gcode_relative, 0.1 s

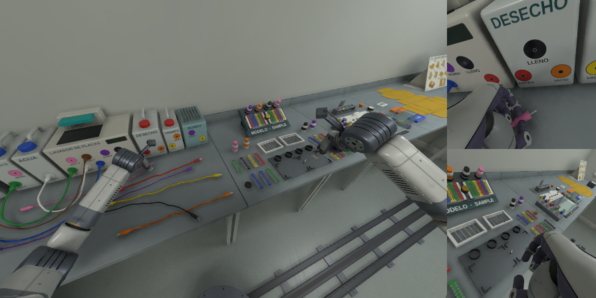R 529 -342 194, 20 22 -96, 74 -67 0, 13, tips 17 27 107, 18 67 107, 6 43 74, -10 40 66, -21 39 59. L 611 367 11, 22 -19 -96, -66 -75 0, 0, tips 18 -37 106, 18 -57 108, 7 -45 63, -10 -41 57, -22 -42 51. Base. Head 0 43. Camera 132 0 580, 73 0 -68, 0 -100 0

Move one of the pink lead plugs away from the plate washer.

T1 G91 G1 X0.0 Y0.0 Z0.0 A0.0 B0.0 C0.0 S13.0
T2 G91 G1 X9.4 Y-17.9 Z2.0 A0.0 B0.0 C-2.5 S0.0
T2 M100 (thumb) -0.3 1.9 1.9
T2 M100 (index) -0.4 -2.0 2.4
